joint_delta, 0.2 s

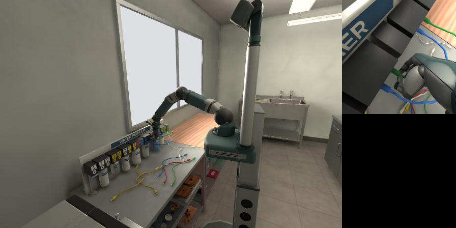R joints 19 62 73 36 88, 677 -178 167, 30 53 -79, -14 -79 -59, 0, tips 15 41 102, 19 54 108, 7 44 64. Torso joints 794. Base. Camera -2 1002 768, 36 -90 -25, -93 -37 -4

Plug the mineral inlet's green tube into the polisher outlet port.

R503500493501488500t505515492i505480485m500500500 B500500501
